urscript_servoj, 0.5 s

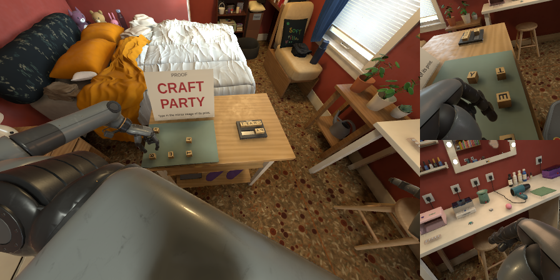R joints 4 138 -17 144 -130 64 10, 420 -409 1080, 76 -4 -65, -10 -99 -6, 96, tips 17 -13 122, 29 106 123, 6 107 125, -18 107 121. L joints -48 68 22 113 112 -64 -47, 269 432 865, -30 -26 -92, -78 63 7, 21, tips 17 -20 124, 26 -72 125, 6 -43 75, -13 -41 67. Torso joints 708. Base. Head 27 58. Camera 111 33 1448, 48 25 -84, 46 -89 0
servoj([0.0749, 2.4045, -0.2957, 2.5089, -2.2628, 1.1238, 0.1824]) # right
rq_move(0) # right
set_thumb([0.017, -0.013, 0.122]) # right
set_index([0.029, 0.106, 0.123]) # right
set_middle([0.006, 0.107, 0.125]) # right
set_ring([-0.018, 0.107, 0.121]) # right
servoj([-0.8308, 1.1895, 0.3830, 1.9646, 1.9524, -1.1088, -0.8170]) # left
rq_move(200) # left
set_thumb([0.017, -0.020, 0.124]) # left
set_index([0.026, -0.072, 0.125]) # left
set_middle([0.006, -0.043, 0.075]) # left
set_ring([-0.013, -0.041, 0.067]) # left
set_torso([0.708])
set_base([0.000, 0.000, 0.0000])
set_head([0.4795, 1.0042])

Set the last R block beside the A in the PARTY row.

servoj([0.0737, 2.4028, -0.2932, 2.5086, -2.2624, 1.1268, 0.1817]) # right
servoj([-0.8017, 1.1770, 0.3611, 1.9199, 1.9730, -1.1471, -0.8862]) # left
rq_move(199) # left
set_ring([-0.013, -0.041, 0.066]) # left
set_base([0.000, 0.000, -0.0002])
